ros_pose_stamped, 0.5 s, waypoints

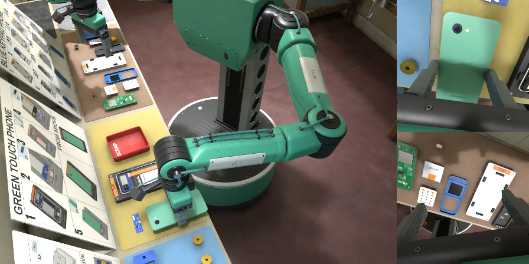R 437 -245 947, 0 0 -100, 0 -100 0, 110. L 685 303 846, -1 0 -100, -50 -87 0, 69. Base. Camera 1032 636 1680, -52 -40 -75, -61 79 1
right_pose: {position: {x: 0.4366, y: -0.2447, z: 0.9466}, orientation: {x: -1.000, y: 0.000, z: 0.001, w: 0.001}}
right_gripper: {position: 0.1100}
left_pose: {position: {x: 0.6852, y: 0.3032, z: 0.8456}, orientation: {x: 0.966, y: -0.258, z: -0.003, w: 0.002}}
left_gripper: {position: 0.0691}
base: {forward: 0.0000, left: 0.0000, turn_left: 0.000}

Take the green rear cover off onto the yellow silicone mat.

right_pose: {position: {x: 0.4366, y: -0.2453, z: 0.9462}, orientation: {x: -1.000, y: 0.000, z: 0.000, w: 0.001}}
left_pose: {position: {x: 0.6862, y: 0.3071, z: 0.8147}, orientation: {x: 0.966, y: -0.258, z: 0.001, w: -0.002}}
left_gripper: {position: 0.0591}
base: {forward: 0.0003, left: 0.0002, turn_left: 0.000}
